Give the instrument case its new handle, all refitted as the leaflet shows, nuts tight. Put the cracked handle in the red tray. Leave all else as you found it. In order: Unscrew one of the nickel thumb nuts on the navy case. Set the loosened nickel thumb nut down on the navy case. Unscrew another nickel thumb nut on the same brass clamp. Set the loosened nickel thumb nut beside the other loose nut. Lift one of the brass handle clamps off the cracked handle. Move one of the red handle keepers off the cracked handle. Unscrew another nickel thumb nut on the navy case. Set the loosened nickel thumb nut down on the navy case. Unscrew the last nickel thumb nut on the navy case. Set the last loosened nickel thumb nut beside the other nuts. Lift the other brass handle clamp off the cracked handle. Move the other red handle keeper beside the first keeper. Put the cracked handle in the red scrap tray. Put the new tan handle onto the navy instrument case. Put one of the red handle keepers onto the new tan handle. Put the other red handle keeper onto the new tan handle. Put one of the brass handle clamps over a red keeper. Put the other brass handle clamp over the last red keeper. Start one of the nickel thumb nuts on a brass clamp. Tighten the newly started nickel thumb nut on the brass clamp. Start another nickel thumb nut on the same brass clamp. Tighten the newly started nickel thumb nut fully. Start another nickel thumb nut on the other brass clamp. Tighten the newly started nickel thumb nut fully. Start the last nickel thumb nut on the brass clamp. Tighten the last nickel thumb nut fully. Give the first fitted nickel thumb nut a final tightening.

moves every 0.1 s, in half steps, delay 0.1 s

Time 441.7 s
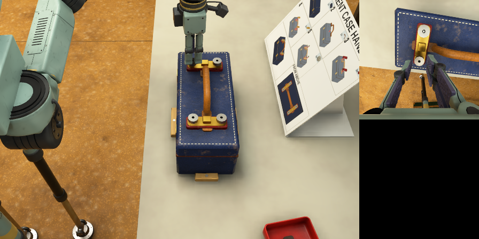C551 R505658439500600500512500401033e422624461

R500520500
R500512500
R500506500
hold
hold
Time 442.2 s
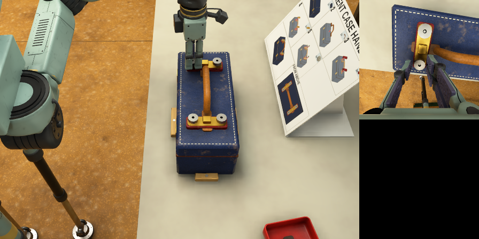C551 R505662439500600500512500401033e421627462

R500500500500500500477
hold
hold
hold
hold
hold
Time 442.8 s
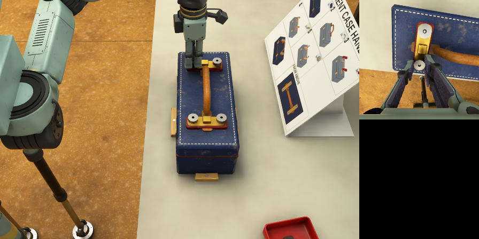C551 R505662439500600500512500401023e421627462

hold
hold
R500500500500514500500e498496499
R500500500500540500500e493482494
R500500500500566500500
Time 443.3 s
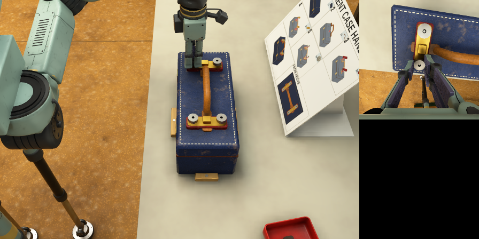C551 R505662439500600500509500400022e421626462

R500500500500584500500e502502501
R500500500500588500500e498496499
R500500500500576500500
R500500500500556500500
R499500502499528502500
